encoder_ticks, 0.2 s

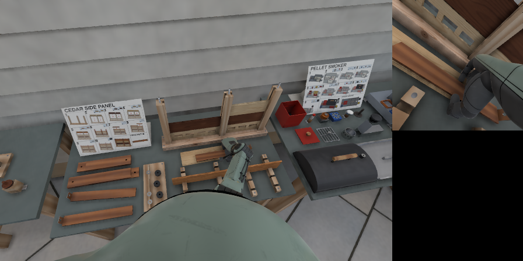R joints 15 23 45 33 -41 -56, 671 -61 691, 1 1 -100, 93 36 2, 23, tips 23 26 129, 23 85 131, 8 52 84, -13 48 74. Torso joints 725. Base. Head 10 55. Camera 101 13 1695, 57 11 -81, 18 -98 0
2214,2311,2559,2429,1582,1408,23,23,26,129,23,85,131,8,52,84,-13,48,74,725,0,0,2048,2167,2669

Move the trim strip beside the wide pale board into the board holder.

2214,2306,2573,2424,1574,1415,9,22,34,126,24,76,127,8,52,80,-13,49,71,725,0,0,2048,2168,2669
